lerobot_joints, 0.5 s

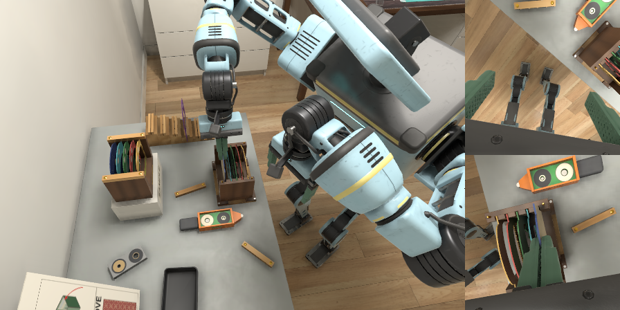R joints -17 138 50 115 -61 55 -7, 482 -170 179, 13 27 -95, 89 -46 -1, 1. L joints 134 17 -77 100 108 -104 86, 429 31 259, 0 0 -100, 0 -100 0, 110. Torso joints 380. Base. Camera 760 246 860, -36 -47 -81, -81 59 1
{"right_j1.pos": -16.5, "right_j2.pos": 137.8, "right_j3.pos": 49.7, "right_j4.pos": 114.9, "right_j5.pos": -60.7, "right_j6.pos": 54.5, "right_j7.pos": -6.6, "right_grip.pos": 1, "left_j1.pos": 134.3, "left_j2.pos": 17.5, "left_j3.pos": -77.2, "left_j4.pos": 99.9, "left_j5.pos": 108.0, "left_j6.pos": -104.1, "left_j7.pos": 86.4, "left_grip.pos": 100, "t1.pos": 379.9, "forward.pos": 0.0, "left.pos": 0.0, "turn_left.pos": 0.0}

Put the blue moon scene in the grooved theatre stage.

{"right_j1.pos": -21.2, "right_j2.pos": 138.1, "right_j3.pos": 47.0, "right_j4.pos": 116.8, "right_j5.pos": -67.3, "right_j6.pos": 48.5, "right_j7.pos": -3.8, "right_grip.pos": 0, "left_j1.pos": 134.4, "left_j2.pos": 17.5, "left_j3.pos": -77.1, "left_j4.pos": 99.9, "left_j5.pos": 108.0, "left_j6.pos": -104.1, "left_j7.pos": 86.4, "left_grip.pos": 100, "t1.pos": 379.5, "forward.pos": 0.2, "left.pos": 0.1, "turn_left.pos": 0.0}
